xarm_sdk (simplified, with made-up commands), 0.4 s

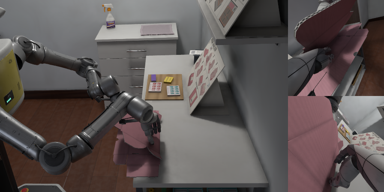R 722 -58 843, 19 1 -98, 9 100 3, 52, tips 13 16 134, 21 80 133, 6 88 135, -11 90 131. L 592 64 790, -6 -10 -99, -87 49 0, 40, tips 30 -105 101, 29 -155 105, 4 -166 109, -19 -156 106. Base. Camera 786 -1175 1659, -7 87 -48, 100 5 -5
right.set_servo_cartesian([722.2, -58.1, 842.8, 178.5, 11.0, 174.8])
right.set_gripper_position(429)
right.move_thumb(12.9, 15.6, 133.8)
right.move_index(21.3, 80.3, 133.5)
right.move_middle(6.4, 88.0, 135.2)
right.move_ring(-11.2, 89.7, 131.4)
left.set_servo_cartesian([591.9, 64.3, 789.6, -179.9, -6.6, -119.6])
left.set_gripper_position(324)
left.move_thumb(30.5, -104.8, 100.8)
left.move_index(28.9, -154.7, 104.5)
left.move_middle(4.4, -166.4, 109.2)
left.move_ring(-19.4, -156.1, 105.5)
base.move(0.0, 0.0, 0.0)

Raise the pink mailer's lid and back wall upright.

right.set_servo_cartesian([719.7, -57.8, 828.7, 179.6, 10.1, 175.2])
right.set_gripper_position(573)
right.move_thumb(12.1, 10.3, 133.8)
right.move_index(28.7, 101.4, 135.4)
right.move_middle(6.4, 88.3, 135.2)
right.move_ring(-11.2, 89.8, 131.3)
left.set_servo_cartesian([586.7, 66.9, 774.4, -185.4, -7.3, -119.3])
left.set_gripper_position(203)
left.move_thumb(30.7, -104.8, 100.8)
left.move_index(28.7, -155.1, 104.3)
left.move_middle(3.8, -138.2, 132.4)
left.move_ring(-18.3, -153.8, 109.1)
base.move(-0.2, -0.1, 0.0)
